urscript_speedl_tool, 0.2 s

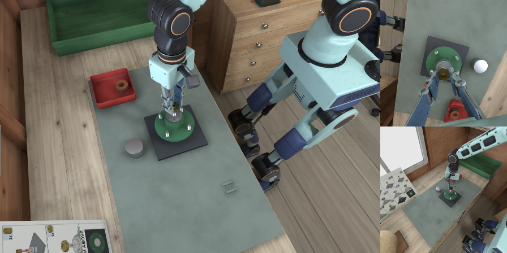R -30 575 431, 0 100 0, -63 0 -78, 26. Base. Camera 748, 2 85 52, 100 -3 0

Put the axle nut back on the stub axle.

speedl(in_tool([0.001, 0.000, 0.006, 0.00, 0.00, 0.00]), a=5)
rq_move(222)
set_base([0.000, 0.000, 0.00])
